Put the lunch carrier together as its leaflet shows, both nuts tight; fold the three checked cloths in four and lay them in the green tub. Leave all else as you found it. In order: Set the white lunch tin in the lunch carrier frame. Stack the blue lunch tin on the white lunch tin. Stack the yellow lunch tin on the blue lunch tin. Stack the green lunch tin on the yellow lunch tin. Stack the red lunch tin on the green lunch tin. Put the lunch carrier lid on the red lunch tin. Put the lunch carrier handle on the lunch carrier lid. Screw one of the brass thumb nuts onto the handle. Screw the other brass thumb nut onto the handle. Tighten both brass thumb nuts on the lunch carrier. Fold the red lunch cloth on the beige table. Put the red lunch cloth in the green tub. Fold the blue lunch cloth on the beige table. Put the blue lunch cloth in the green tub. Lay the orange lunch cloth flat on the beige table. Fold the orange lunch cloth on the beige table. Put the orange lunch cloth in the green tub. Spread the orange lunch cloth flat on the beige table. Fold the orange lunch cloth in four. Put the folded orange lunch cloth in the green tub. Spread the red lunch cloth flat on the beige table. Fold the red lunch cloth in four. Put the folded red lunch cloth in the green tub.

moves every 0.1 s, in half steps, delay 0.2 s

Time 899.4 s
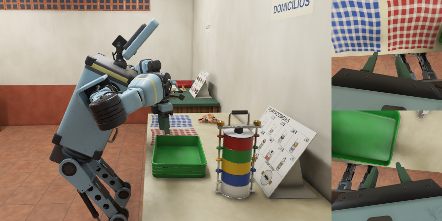C514 R496584519508600503538500408050e453544452 L480584685508600498479500402050e425547741

B495539500
B495538501
B495538501
B495537501
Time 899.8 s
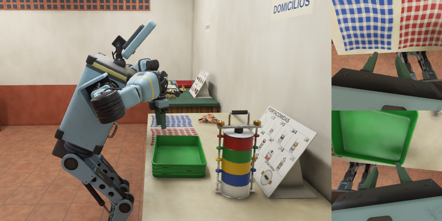C514 R493584533508600503538500408050e451544465 L477584700508600498479500402050e422547753

B495536500
B495536500
B495535501
B495533501
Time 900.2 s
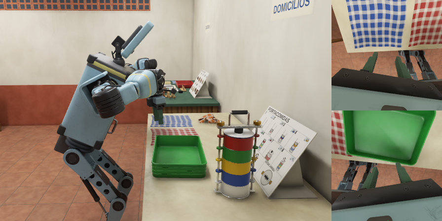C514 R489584551508600503538500408050e446544485 L472584717508600499479500402050e417547773

B496532501
B496531500
B496530500
B496529500
